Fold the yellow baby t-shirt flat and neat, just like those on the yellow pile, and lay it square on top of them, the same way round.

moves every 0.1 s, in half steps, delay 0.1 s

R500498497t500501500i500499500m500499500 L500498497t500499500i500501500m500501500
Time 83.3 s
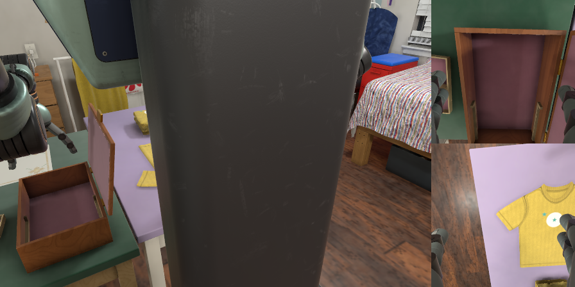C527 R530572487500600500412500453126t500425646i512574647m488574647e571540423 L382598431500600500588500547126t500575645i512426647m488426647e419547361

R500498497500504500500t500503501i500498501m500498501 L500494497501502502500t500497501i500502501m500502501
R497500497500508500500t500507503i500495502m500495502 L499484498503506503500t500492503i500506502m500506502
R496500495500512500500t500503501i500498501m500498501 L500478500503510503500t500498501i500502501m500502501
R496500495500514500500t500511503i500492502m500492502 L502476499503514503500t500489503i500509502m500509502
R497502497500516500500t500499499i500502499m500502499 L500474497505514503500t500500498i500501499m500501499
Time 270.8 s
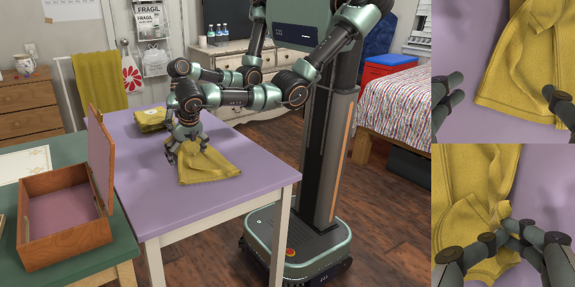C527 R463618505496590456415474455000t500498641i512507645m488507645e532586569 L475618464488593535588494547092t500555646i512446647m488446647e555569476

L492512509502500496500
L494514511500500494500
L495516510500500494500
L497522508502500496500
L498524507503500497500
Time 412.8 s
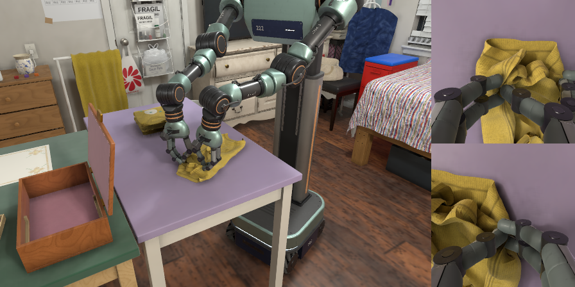C527 R468633481509599492408511538000t500497641i512502643m488506645e495549555 L489629466483598512420479556000t500505643i512492645m488495644e561564510

Ri500489494
Rt500517490i500488494m500483492
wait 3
R501492507
R499488508498502501500m500482491
R498486510497502500500i500488494 L504498502
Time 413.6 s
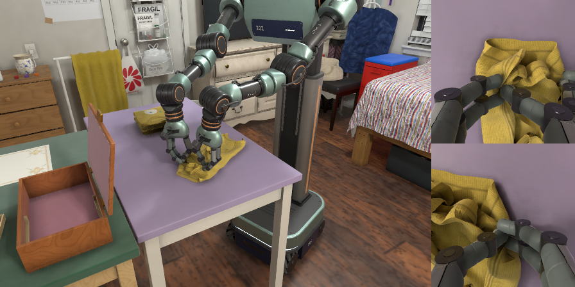C527 R468632482508599492408511539000t500497642i512502643m488506645e497553556 L489629466483598512420479556000t500505643i512492645m488495644e561564510

R498484510497502497500
R496484511499504498500 L504498499
R496484511497504500500t500518489
R495486512496504498500 L504496499
R492486512496504498500
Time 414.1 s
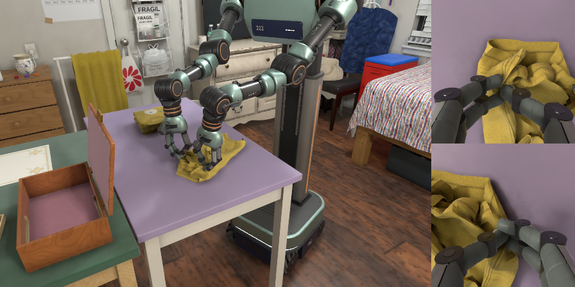C527 R466629483509599489410513541000t500497642i512501643m488506645e499559560 L489629466483598512420479556000t500505643i512492645m488495644e561564509

R492490512494506500500 L504496502
R492494512494508500500 L504498502
R489494515493508498500 L506498500
R489494515493506498500 L506498500
R487496516492506499500 L506496500
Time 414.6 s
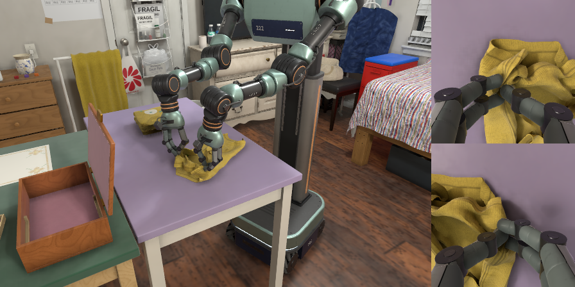C527 R463627486510598483413517546000t500497642i512501643m488506645e500565565 L490629465483598512420479556000t500505643i512492645m488495644e562564509

R486496515492508499500 L506496500
R489496515492508499500
R490496513490508498500 L504498499
R490500513493506498500 L504496499
R491500511493506498500 L504496499
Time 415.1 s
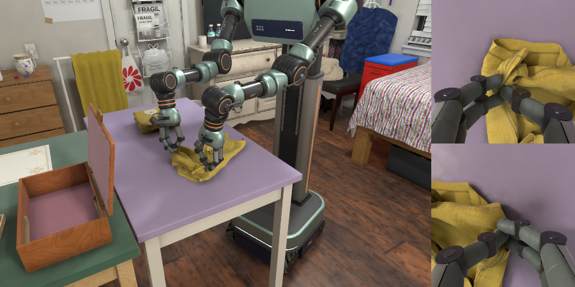C527 R460626490510596475416522550000t500498642i512502643m488506645e500570570 L491629465483598512420479556000t500505643i512492645m488495644e562565509

R491502511493506498500
R491504511493506498500 L506498500
R492504509494506500500 Li500518491
R495502507494506500500
R495502507494504500500 L503496500
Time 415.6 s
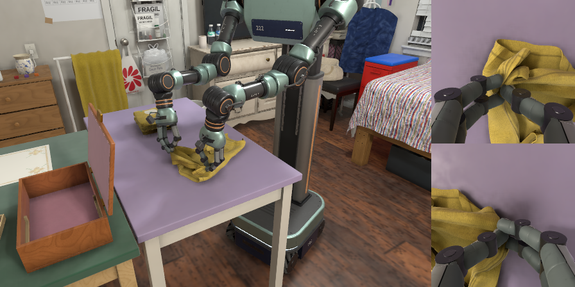C527 R457628492509594468420526554000t500498641i512502643m488506645e499573575 L491629465483598512420479556000t500505643i512492645m488495644e562565509

R497504508496502498500
hold
R500498503 L503498500
hold
hold
hold
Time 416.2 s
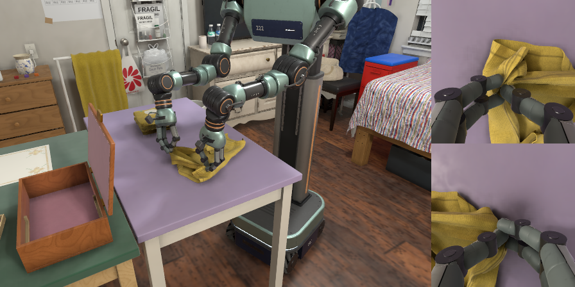C527 R456629492510594466421528554000t500498641i512502643m488506645e499574576 L492629464483598512420479556000t500505643i512492645m488495644e562565509

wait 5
R501494502
R503490500 L501496502
R504486499502500499500 L501494502
R504486499504500499500 L501492504
R504486499504500499500
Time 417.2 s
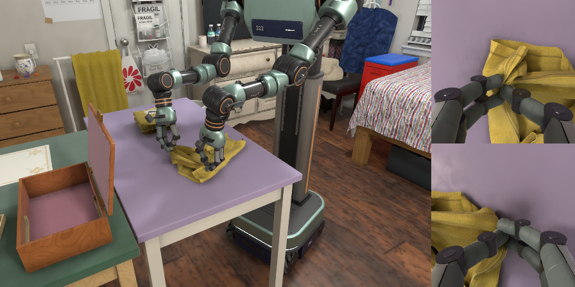C527 R457626492510594467421528555000t500498641i512502643m488506645e499573575 L491628465483598512420479556000t500505643i512492645m488495644e562565509

R506484500503498497500 L501494504
R506482500503498497500 L500494503
R504480499 L498494504
R507480499503500497500 L500492506
R507480499 L500492506
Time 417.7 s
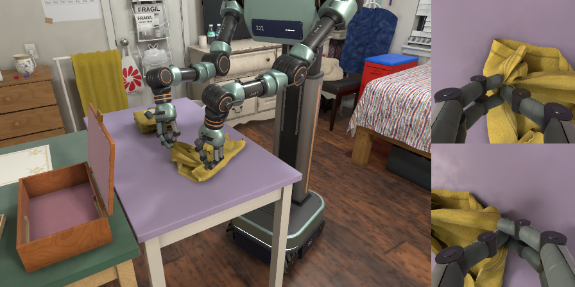C527 R458622491513595470421528555000t500498641i512502643m488506645e498571573 L491627465483598512420479556000t500505643i512492645m488495644e562565510

R506482500502498499500 L501494504
R506482500502498499500 L500492503
R506482500
R506484500502500499500 L500494503
R504486502 L501494504
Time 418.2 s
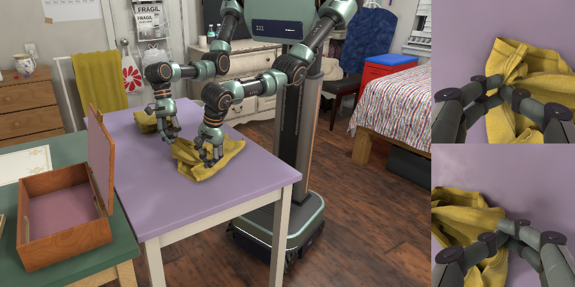C527 R459618491514595472421528555000t500498642i512502643m488506645e498570572 L490626466483598512420479556000t500505643i512492645m488495644e562565510

R504488502502500499500
hold
L501498502
hold
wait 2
R501502504 L503498503
